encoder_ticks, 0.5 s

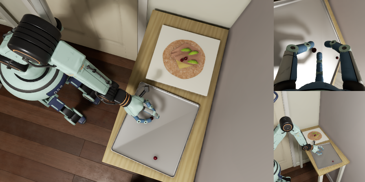R joints -13 24 128 4 -33 57, 537 129 44, 77 17 -61, 47 -79 38, 34, tips 0 -25 146, 22 12 147, -22 12 147. Torso joints 253. Base. Camera 567 -29 1036, -15 20 -97, 82 58 0
1898,2320,3504,2089,1675,2696,34,0,-25,146,22,12,147,-22,12,147,253,0,0,2048

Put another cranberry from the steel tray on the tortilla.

1913,2354,3497,2066,1649,2709,15,0,-16,147,12,7,147,-13,7,147,253,0,0,2048
